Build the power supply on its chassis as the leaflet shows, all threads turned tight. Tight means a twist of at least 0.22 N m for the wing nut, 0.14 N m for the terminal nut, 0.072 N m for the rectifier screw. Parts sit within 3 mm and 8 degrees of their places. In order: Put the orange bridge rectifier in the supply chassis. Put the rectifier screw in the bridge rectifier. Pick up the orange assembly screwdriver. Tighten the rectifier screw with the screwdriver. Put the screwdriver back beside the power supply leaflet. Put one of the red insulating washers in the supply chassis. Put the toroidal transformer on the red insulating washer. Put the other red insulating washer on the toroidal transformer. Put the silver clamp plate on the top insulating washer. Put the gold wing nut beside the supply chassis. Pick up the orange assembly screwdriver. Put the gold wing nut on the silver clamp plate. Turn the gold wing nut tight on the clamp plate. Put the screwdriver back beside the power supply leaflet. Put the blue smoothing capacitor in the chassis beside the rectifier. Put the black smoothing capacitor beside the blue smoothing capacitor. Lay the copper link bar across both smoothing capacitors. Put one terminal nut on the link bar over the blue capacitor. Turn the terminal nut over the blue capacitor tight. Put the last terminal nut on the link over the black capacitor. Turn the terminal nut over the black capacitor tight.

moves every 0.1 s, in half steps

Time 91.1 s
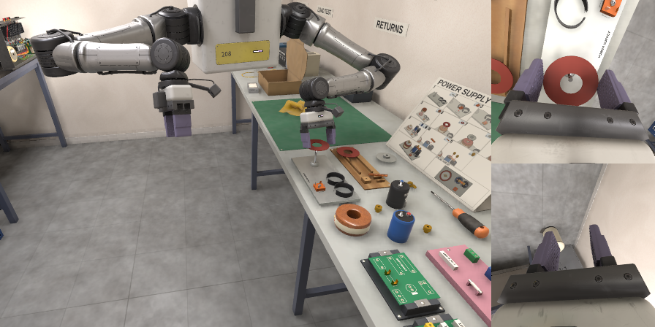C531 R462582418507591460555463425046e381543460 L564621478513591461405500470080e628575538

hold
L501520498
L503542499
L500556500
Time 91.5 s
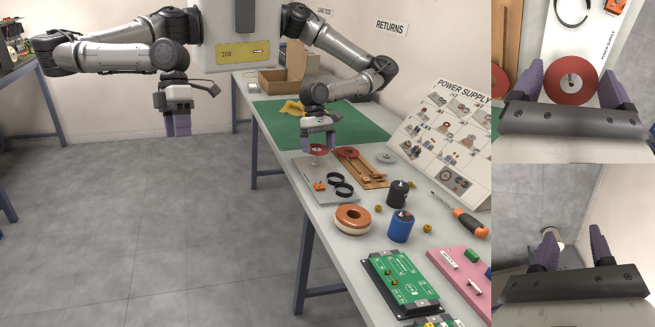C531 R462582418507591460555463425046e381543460 L564626478513591461405500470080e627577539

L500556500
L500552500
L500548500
L500536500e495510502
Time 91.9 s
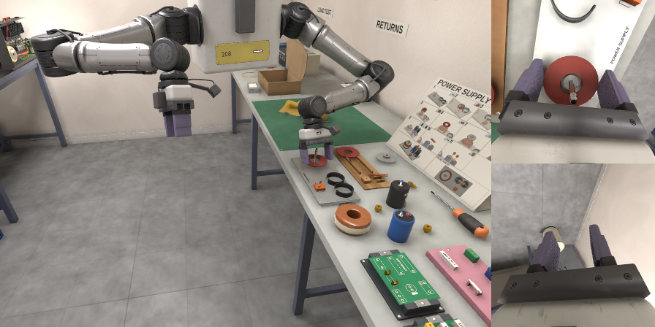C531 R462582418507591460555463425046e381543460 L564637478513591461405500470080e625582541

L500526500
hold
hold
L500500500
L500500500
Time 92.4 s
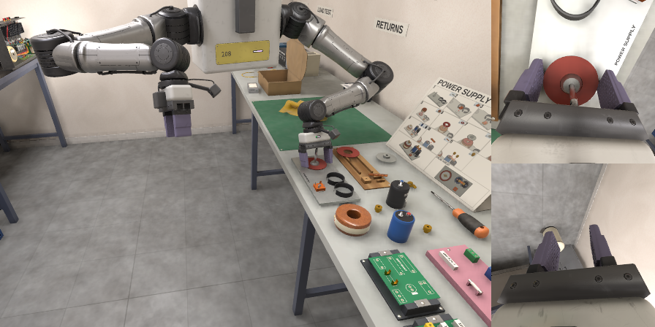C531 R462582418507591460555463425046e381543460 L564639477513591461405500470080e625583541

L500500500502500501510
L500500500502500501509
hold
hold
